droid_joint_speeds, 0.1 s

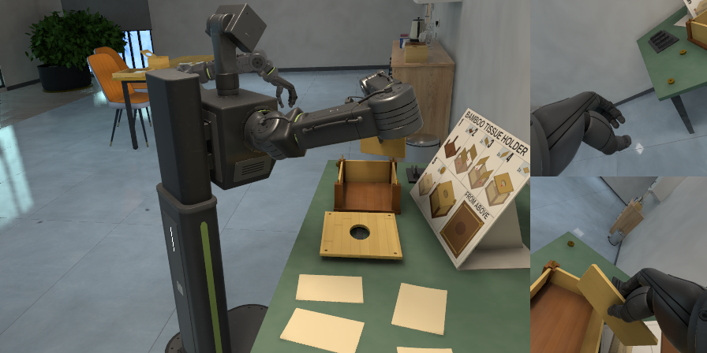R joints 132 67 -119 130 85 -57 35, 448 -195 184, 4 -4 -100, 87 50 1, 1, tips 13 32 105, 18 47 107, 3 45 104, -11 41 103, -23 41 92. L joints -25 99 42 121 96 -64 16, 448 309 205, 0 -1 -100, -92 39 0, 20, tips 12 -23 104, 18 -55 106, 3 -56 106, -11 -56 102, -23 -58 92. Torso joints 595. Base. Camera -497 -1117 592, 47 80 -37, 85 -52 -6

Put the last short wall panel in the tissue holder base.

[0.20, 0.79, -0.01, 0.29, 0.58, -0.29, -1.30, 1.00, 0.000, 0.000, 0.000, 0.000, 0.000, 0.000, 0.000, 0.000, 0.000, 0.000, 0.000, 0.000, 0.000, 0.000, 0.000, -0.01, 0.00, 0.00, 0.00, 0.00, 0.01, 0.00, 0.75, 0.000, 0.000, 0.000, 0.000, 0.000, 0.000, 0.000, 0.000, 0.000, 0.000, 0.000, 0.000, 0.000, 0.000, 0.000, 0.002, 0.000, 0.000, 0.00]
